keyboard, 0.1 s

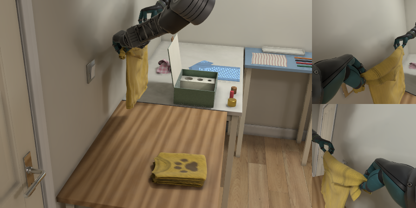R -44 514 1924, -24 83 -50, -86 -42 -28, 0, tips 14 40 125, 22 49 125, 5 50 126, -12 47 122. L -115 515 1564, 1 83 55, 69 40 -61, 0, tips 10 -47 121, 23 -54 124, 4 -62 126, -12 -53 122. Base. Camera 965, 1 44 90, 100 -2 0

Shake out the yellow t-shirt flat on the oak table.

R> f3 L> f2
